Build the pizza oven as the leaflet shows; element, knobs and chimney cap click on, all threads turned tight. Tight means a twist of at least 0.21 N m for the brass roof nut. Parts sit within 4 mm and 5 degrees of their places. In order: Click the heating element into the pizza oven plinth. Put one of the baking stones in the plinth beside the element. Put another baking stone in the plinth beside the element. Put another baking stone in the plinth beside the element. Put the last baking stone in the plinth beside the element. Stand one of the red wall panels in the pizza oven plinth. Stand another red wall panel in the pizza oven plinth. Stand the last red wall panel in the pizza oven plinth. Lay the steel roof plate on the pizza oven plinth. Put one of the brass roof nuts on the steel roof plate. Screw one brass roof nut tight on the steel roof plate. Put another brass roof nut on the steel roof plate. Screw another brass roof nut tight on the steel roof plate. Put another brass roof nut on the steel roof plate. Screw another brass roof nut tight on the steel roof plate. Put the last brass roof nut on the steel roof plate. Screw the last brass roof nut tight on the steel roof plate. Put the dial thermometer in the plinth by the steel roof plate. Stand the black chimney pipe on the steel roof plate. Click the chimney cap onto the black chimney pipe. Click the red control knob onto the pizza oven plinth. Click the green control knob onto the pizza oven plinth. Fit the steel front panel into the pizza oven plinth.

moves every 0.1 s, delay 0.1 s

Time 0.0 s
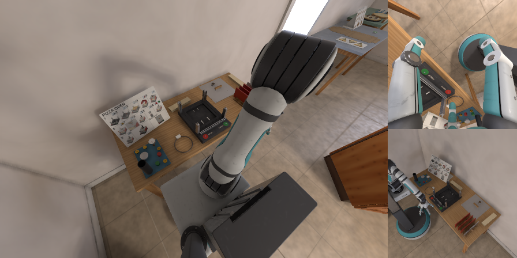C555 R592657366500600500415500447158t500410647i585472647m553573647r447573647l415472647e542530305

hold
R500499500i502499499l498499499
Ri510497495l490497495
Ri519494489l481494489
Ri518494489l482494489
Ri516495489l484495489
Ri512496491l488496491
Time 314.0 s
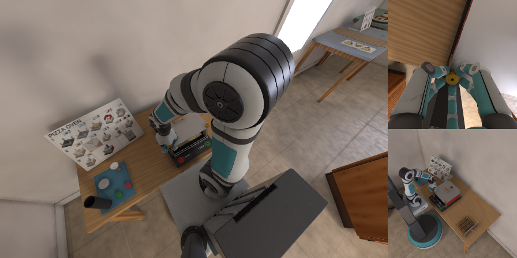C555 R466663335500600500600500506032t500476646i523493646m514519646r486519646l477493646e517526289

R501500500500446500500t500499500i501500500l499500500
R501500501500446500500
R501499501500447500500
R501499500500447500500
R501499500500446500500
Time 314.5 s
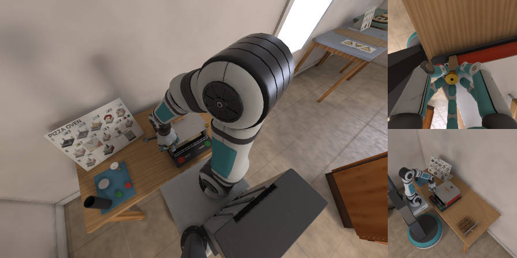C555 R466663335500600500550500587034t500475647i524492646m515520646r485520647l476493646e517526289

R502500500500446500500
R501500500500447500500
R501499500500447500500
R501499500500446500500
R501499500500446500500
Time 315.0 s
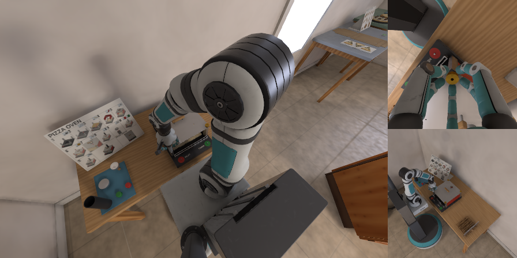C555 R466663335500600500454500589034t500475647i524492646m515520646r485520647l476493646e517526289

R501500500500447500500
R501500501500447500500
R502500501500446500500
R501499500500446500500
R501499500501447500500
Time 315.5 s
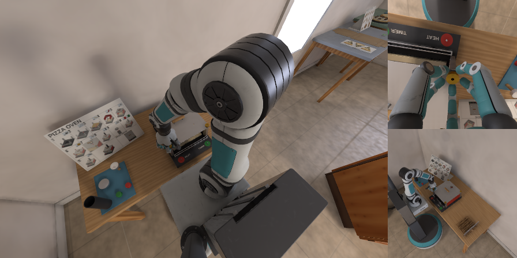C555 R466663335500600500400500510034t500475647i524492646m515520646r485520647l476493646e517526289

R501499500501447500500
R501499500500446500500
R501499500500446500500
R501500500500447500500
R502500500500447500500t500502500i498500500m499499500r501498500l501500500
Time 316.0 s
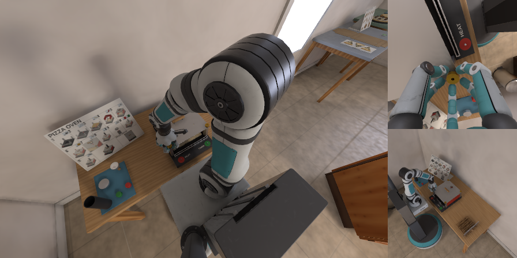C555 R466663335500600500438500422034t500475647i524492646m515520646r485520647l476493646e517526288

R501499500500446500500t500505500i496501500m497496500r503496500l504501500
R501499500500446500500i496501500
R501499500501447500500i496502500l504501500
R502500500501452500500t500503499i496502498m497496498r503496498l504501499
R502500500500486500500t500507496i489504494m494491494r507491494l510503495
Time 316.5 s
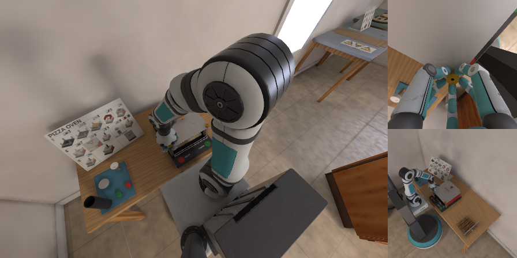C555 R466663335500600500532500405026t500480647i520493647m512517647r487517647l480493646e517526288

R501500501499527500500t500511494i486504492m491488492r510487491l513504492
R501499501500549501500m492489493
R501499500500554501500t500512494i485506491m490487491r511485490l515504491
R501499500500554500500t500513493i483507490m489485489r512483488l517504490
R501498501500554500500m489486490
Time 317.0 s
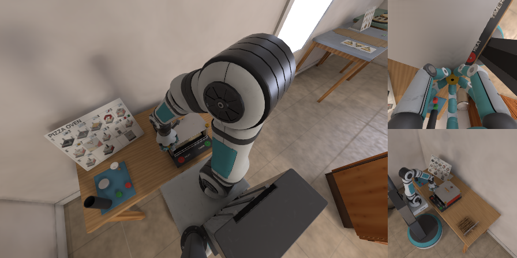C555 R466664335499600500493500400022t500481646i517493645m511515645r489516646l482495645e517526289

R501498500500553500500
R501498500500553501500
R501498501500554501500
R501498501500554500500
R501498501499554500500
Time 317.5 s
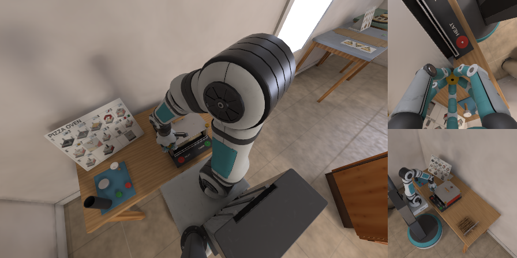C555 R466664335499600501412500452022t500482645i517494645m511515645r489516646l482495645e517526288

R501498501500554501500i484508490m488486490r511482489l517503491
R501498501500554501500
R501498500500553500500
R501498501500553500500i485508491m489487491r511483489l516502491
R501498501500554500500t500512494r510484489l515502491
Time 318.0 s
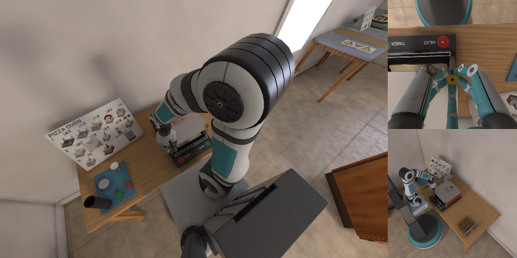C555 R466664335500600500412500547022t500482646i517494645m511515645r488515646l483495645e517526289

R501498501500554501500
R501499501500553501500t500511494i486508492m490489492r510485490l514502492
R501499501500553501500t500511494i488507493m491490493r509487491l513502493
R501498500500554500500
R501498500500554500500t500510495m492491494r509488492l512502494
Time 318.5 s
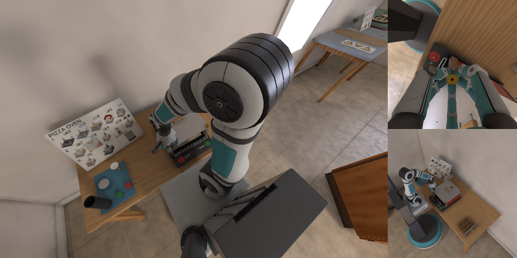C555 R466664335500600501491499600022t500481646i518494645m511515645r488515646l483494645e517526289

R501499501500554501500
R501498501500554501500i489507494
R501498500500554500500
R501499500500553500500
R501499501500553501500t500509495i490506494m493491494r508488492l511502494
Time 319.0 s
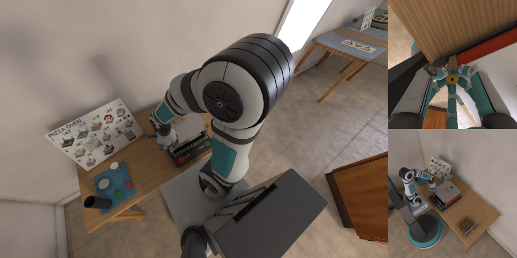C555 R466664335500600500579500561022t500481646i518494646m511515646r488515646l482494645e517526289

R501498501500554501500i491505495m494492495r508489493
R501498500500554500500t500504498i496503498m497496498r504495497l505501498
R501499500500554500500t500500501i500500501m500499500r501500500l501500500
R501499500500542500500t500499500i501500500m500501500r499500500l500499500
R502499500500520500500l499499500
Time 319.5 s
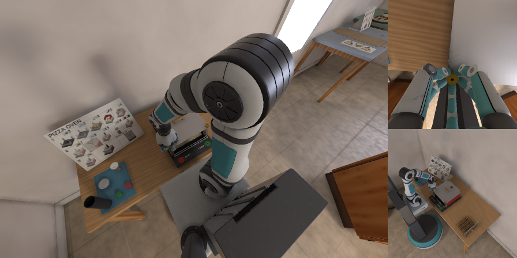C555 R466664335500600500594500466024t500481646i518494646m511516646r487516647l482494646e517526289

R501499500500505500500t500499499i501500499m500501499r499500499
Rt500498499i501500499m501501499r499501499l499499499
Rt500497499i503500499m502502499r499502499l498499499
R502500500500493500500t500497500r499502500
R502500500500474500500i502500500m501502500
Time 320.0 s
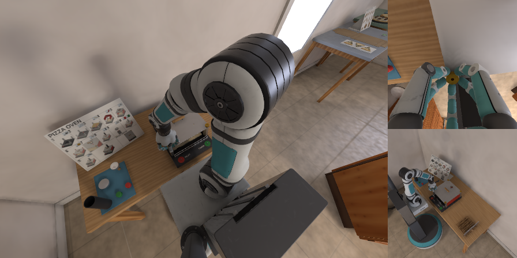C555 R465663335500600501587500450028t500478646i520493645m512518645r486517646l480493645e517526289

R501500500500456500500t500499501i502499501m501502501r500502501l498500501
R501499501500449500500m501501501
R501499501500448500500m501501501l498500501
R501499500500448500500t500499500
R501500500500447500500
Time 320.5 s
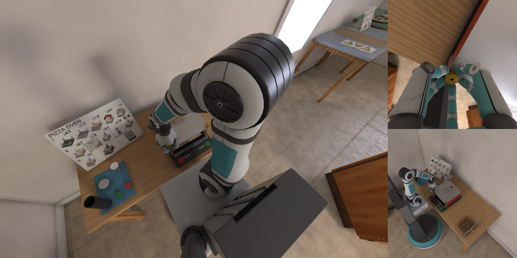C555 R466663335500600501598500521033t500476646i523493646m514520646r486520647l477493646e517526289

R502500500500447500500
R502499500500448500500
R501499500500448500500
R501499500500447500500
R501500500500447500500
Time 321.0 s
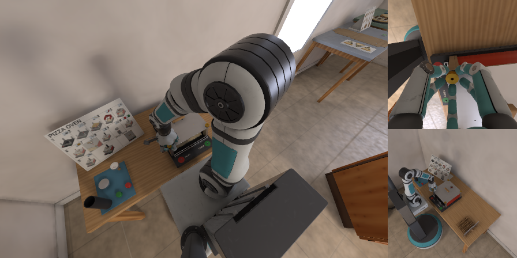C555 R466663335500600501537500593034t500475646i523493646m514520646r486520647l477493646e517526288

R501500500500448500500
R501499500500448500500
R501499501500447500500
R501499501500447500500
R501500500500447500500
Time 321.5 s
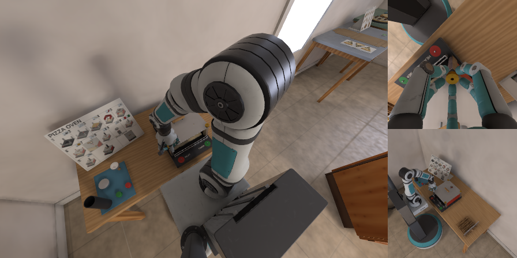C555 R466663335499600500443499582034t500475646i523493646m514520646r486520647l477493646e517526289

R501499500501448500500
R501499500501448500500
R501499500500447500500
R501500500500447499500
R501500500500448500500
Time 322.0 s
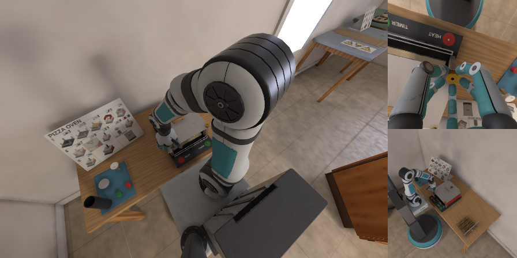C555 R465663335499600500400499499034t500475646i523493646m514520646r486520647l477493646e517526289

R501499500500448500500
R502499500501447500500
R502499500501447500500
R501500500500448500500
R501500500500448500500t500502501i499500501m499499501r502498500l501500501
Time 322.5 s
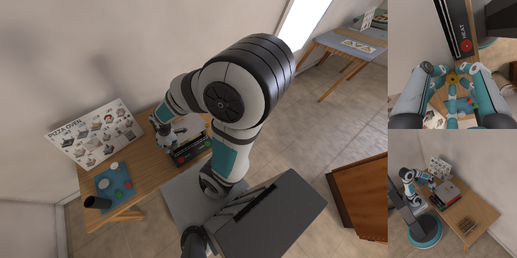C555 R466663335500600501445500416034t500475646i523493646m514520646r486520647l477493646e517526288

R501499500500447500500t500504501i497501501m498496501r503496500l504501501
R501499500500447500500t500505500i496501500l504501500
R501499501500448500500t500503499i497501499m498497499r502497499l503501499
R501500501500461500500t500507497i491503496m494492496r506492496l509503496
R502500500500500500500t500501500i498501500m499499499r501499499l502501500
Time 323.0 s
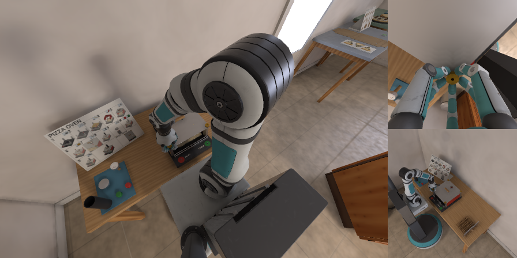C555 R466663335500600500539500408026t500479647i520493647m512517647r487517647l480493647e517526289

R501499500500536500500t500502499i498501499m498496498r502497498l502501499
R501499500500551500500t500506497i493503496m494491495r506492495l508502496
R501500500500553501500t500510495i488505493m491487492r509487492l513503493
R501499500500554501500m492488493r507488493l511503494
R501499501500554500500m491488493r507488493l511503494
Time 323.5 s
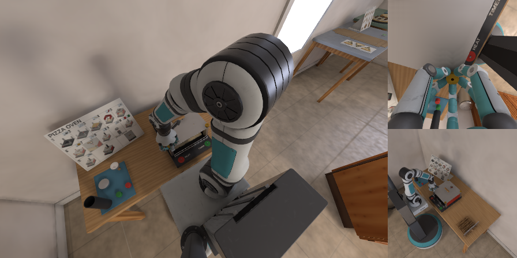C555 R466664335500600500488500401023t500480646i518494646m511515646r489516646l482494646e517526289

R501499501500554500500m492489493
R501499501500554500500r506488493
R501499501500553500500i490505494r506489494
R501499500500553501500
R501499500500554501500m493490494r505489495l510502495
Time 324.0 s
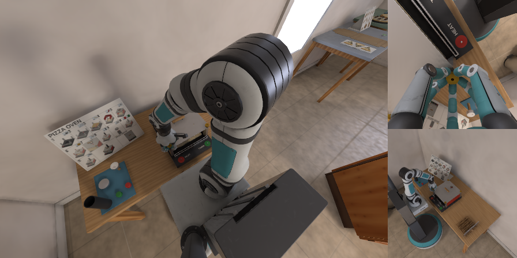C555 R466664335500600501410500456022t500481646i518494645m511515646r489516646l483494645e517526289

R501499501499554500500
R501499501499554500500
R501499500500554500500t500508496i491505495r505489494
R501499500500553501500r505490494l509503495
R501499500500553501500m494491494
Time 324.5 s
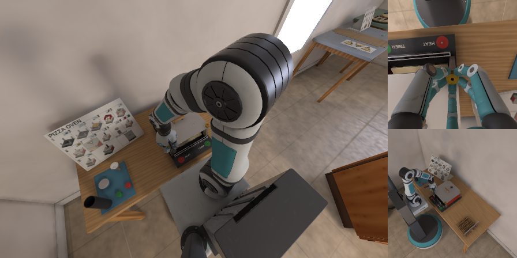C555 R466664335500600500415500552022t500480646i518494645m511515646r489515646l483494645e517526289

R501499500500554500500t500508496i492505495
R501499501500554500500
R501499501500554501500
R501498500500554501500t500509495i490505494m493490494r505489494l510503494
R501498500500553500500t500510495i489506494m493489494r506488494l511504494
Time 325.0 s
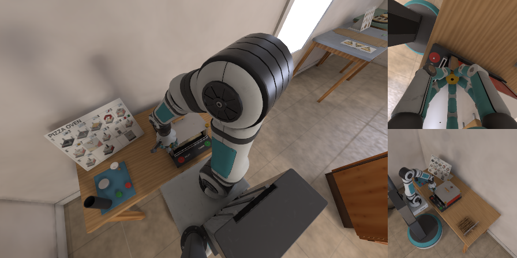C555 R466664335500600501497499600022t500480646i518494645m511515646r489515646l482494646e517526289

R501499501500553500500m493488493r506488493
R501499501500554501500t500511494i488506493m492487492r507487492l512504493
R501498500500554501500m493488492
R501498500500554501500t500510495i489505494m493488493r507488493l512504494
R501499501500553500500
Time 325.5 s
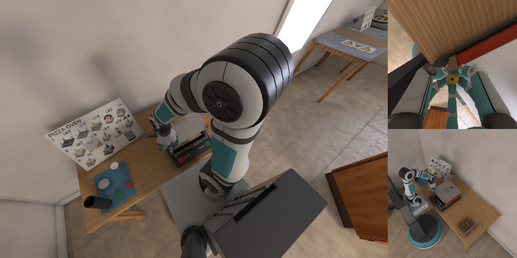C555 R466664335500600500582500557022t500481646i518494645m511515646r489515646l482494645e517526289

R501498501500553500500t500508496i491504495m494490494r505490494l510503495
R501498500500554501500t500503498i497502498m498496498r502496498l504501498
R501499500500553501500t500499500i501500500m500501500r499500500l500500499
R501499501500536500500l499500500
R501499501500514500500i501500500m500501500r499500500
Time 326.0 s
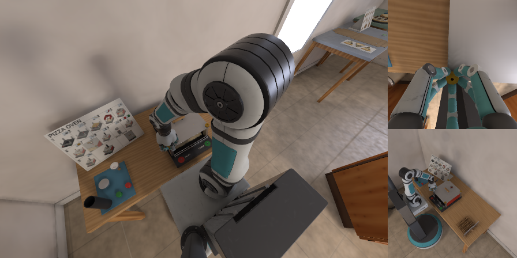C555 R466664335499600500593501462024t500479646i518493646m511516647r488516646l482494646e517526289

R501499500t500499500m501500500r500500499l500499500
R501499500500500500500t500497500i503499500m502502500r499501500l498499500
Rr498501499l498498499
R501500500500499500500
R501500500500482500500l499500500
